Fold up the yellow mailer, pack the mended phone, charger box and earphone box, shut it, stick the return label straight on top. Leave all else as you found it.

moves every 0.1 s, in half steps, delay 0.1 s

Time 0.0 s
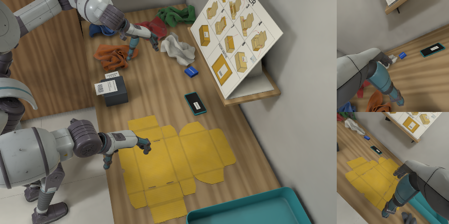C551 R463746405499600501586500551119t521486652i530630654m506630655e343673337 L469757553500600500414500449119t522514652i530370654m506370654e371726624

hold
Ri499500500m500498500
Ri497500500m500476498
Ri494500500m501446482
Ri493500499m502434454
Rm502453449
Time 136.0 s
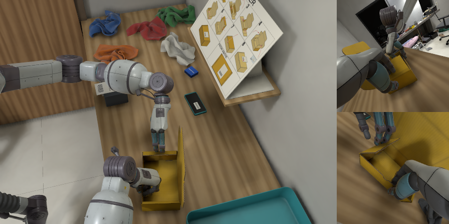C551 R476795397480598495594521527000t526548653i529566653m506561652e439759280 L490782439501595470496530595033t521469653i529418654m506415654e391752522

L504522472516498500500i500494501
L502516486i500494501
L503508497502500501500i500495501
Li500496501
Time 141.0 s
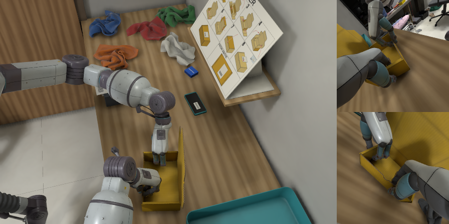C551 R476795396480598495594521526000t526548653i529566653m506561652e439759280 L490801436500600500495500600003t521448651i530425653m506424652e397750518

hold
Lt504476489i500514495m500505498
Lt503481492i500511496m500503499
Lt503485494i500508497m500502499
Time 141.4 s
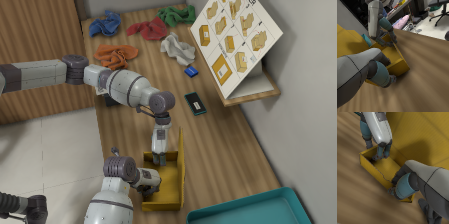C551 R476795396480598495594521526000t526548653i529566653m506561652e439759280 L490801436500600500495500600003t521448651i530425653m506424653e397751518

Lt502487495i500506498m500501500
Lt502489496i500505499
Lt502490496i500504499
Lt502490497m500501500
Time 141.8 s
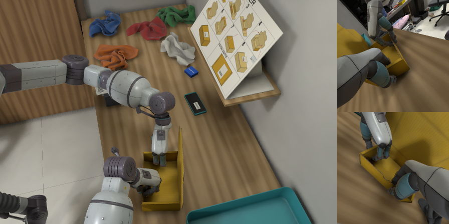C551 R476795396480598495594521527000t526548653i529566653m506561652e439759280 L490801436500600500495500600005t521449651i530425653m506423653e397751518

hold
R498524501 L499518502t502491497i500502500m500499500
R496522522497498503500 L493518523500498500500
R496522543499494504500 L489518545500494500500t501491497e472496527
R496520559499492504500 L488516559502494501500t501493498m500501500
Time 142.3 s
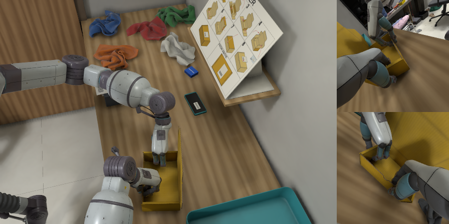C551 R476795397480598494594521527000t525548653i529566653m506561652e439759282 L490801437500600499495501600005t521449651i530424653m506422653e396751518

R497518563498492501500 L489516563502494501500
R497518562498494501500e520512553 L488516563502494501500
R498518560499494502500 L487514561501494502500
R498516558499492502500 L488514559501494502500t501494498
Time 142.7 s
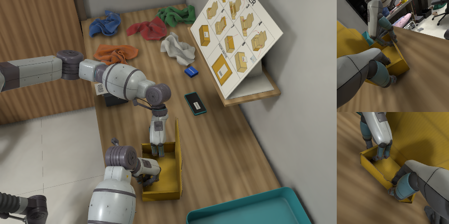C551 R475795408480598493593521531000t525547653i529566653m506561652e443762292 L487801449501600500490500599005t521449651i530424653m506422653e390749525

R498516560499492502500 L488514559502494501500
R498514560499492502500 L488512559502494501500
R500514560499492502500 L487512561502492501500e465490528
R500512560499492502500 L488510559500492500500e466488526
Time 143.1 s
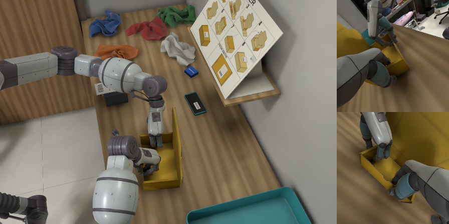C551 R475795419480598492591522536000t525547653i529566653m506561652e447763302 L485801460500600500485500599005t521449652i530424653m506422653e383748530

R498512560499494502500 L488510559500494500500e466490524
R498510560500494500500 L488510559500494500500e469492522
R498510558500492500500 L486508556502494501500
R498508558499492502500 L486508556502494501500
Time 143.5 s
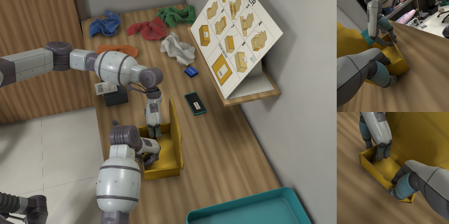C551 R474795431480598491589522540000t525547653i529566653m506561652e449764313 L482801472501600499480501598006t521449652i530424653m506422653e376746536

R498508558499494502500e513496551 L488508557499494502500
R498506558500494500500 L488506559499494502500
R498506558500492500500 L488506557502494501500
R498504558499492502500 L486504556502492501500
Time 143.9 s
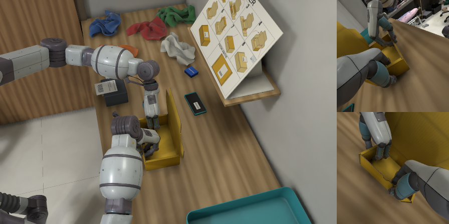C551 R474795442480598490587522544000t525548653i529566653m506561652e452764323 L479801484500600499476501597006t521449652i530424653m506422653e370744539

R499504549499494502500 L488504549
R500504531 L494504529500496500500
hold
L500504500
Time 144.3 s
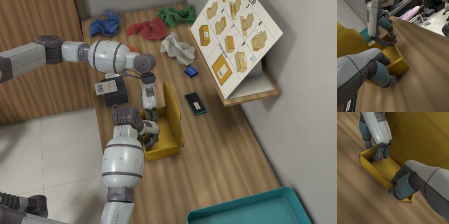C551 R473795451481597489585522548000t525548653i529566653m506562652e453764332 L477801493500600500471500596006t521449652i530424653m506422653e366743542

hold
Rt500522492i500488495m500496498 Lt501496499i500502500
R502502501t500505498i500497499m500499499 L500502500t500499500i500501500m500501500
R502500501t500499500i500501500m500501500 Lt500501500i500499500m500499500
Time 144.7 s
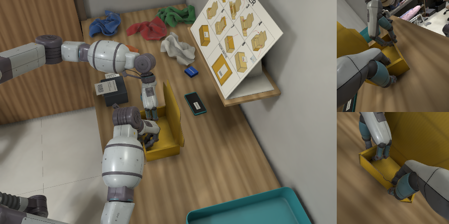C551 R473795451481598490585522548000t525547653i529566653m506562652e453764332 L477801493500600500471500596006t521450652i530424654m506422653e365743542

R500498500 L500500500
Ri500501500m500501500 L500498500t500501500i500499500m500498500
R500498500t500500499i500501500m500501500 Li500499500m500498500
Rt499497499i500504500m500504500 Lt500504500i500496500m500496500
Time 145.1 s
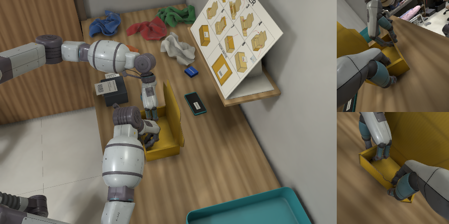C551 R473794451480597489585522548000t526545653i529568653m506563652e453764332 L477801493500600500471500596009t521451652i530422654m506421654e365742542

Rt498493500i500510501m500511501 Lt500511500i500491500m500494500
R500490500t497489500i500513500m500515501 Lt500513501i500492501m500495501
R500462500t497489501i501513501m500516502 L500500500t500511501
R500434500m500512501 L500498500i500500501m500500501
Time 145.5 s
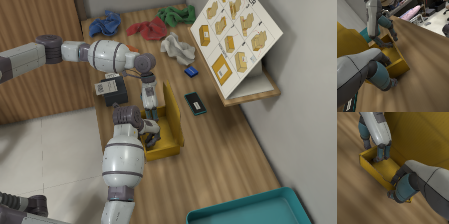C551 R473793451480597489585523548021t523536653i529579654m506576653e453763332 L477801493500600500471500596028t521462653i530414654m506415654e365742542

R501420498e524462511 L500490500t501503500m500502500
R504426485500496500500i500501500 L498480499i500502500
R514438450503488497500t499499500 L500462500i500503500e502480509
R520458416505480495500 L499450498t500501500e504476509
